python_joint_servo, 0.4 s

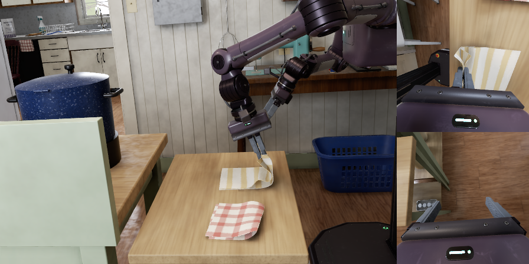R joints 0 44 -44 131 -5 -78 64, 403 -122 794, 56 0 -83, 0 -100 0, 110. L joints 95 48 -118 85 -83 15 33, 431 331 798, -33 3 -94, 94 -1 -33, 3. Torso joints 673. Camera 449 1464 1224, 13 -95 -29, -99 -11 -8
right.servo_j([-0.003, 0.764, -0.767, 2.293, -0.088, -1.354, 1.110])
right.gripper.move(0.110)
left.servo_j([1.655, 0.845, -2.059, 1.484, -1.443, 0.260, 0.574])
left.gripper.move(0.003)
torso.move(0.673)

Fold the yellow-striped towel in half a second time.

right.servo_j([0.006, 0.772, -0.781, 2.288, -0.082, -1.348, 1.118])
left.servo_j([1.641, 0.759, -2.083, 1.330, -1.316, 0.239, 0.540])
left.gripper.move(0.000)
torso.move(0.675)
